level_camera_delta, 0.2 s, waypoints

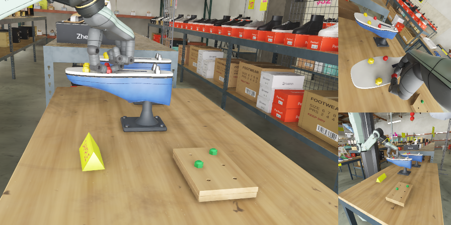R -142 141 779, 0 100 -1, 65 0 76, 4, tips 22 39 129, 24 72 131, 8 52 89, -13 48 80. Base. Camera 297, 2 29 96, 100 -6 0

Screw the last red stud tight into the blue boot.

R499503500500502500497t500501500i500497500m500500501r500500500
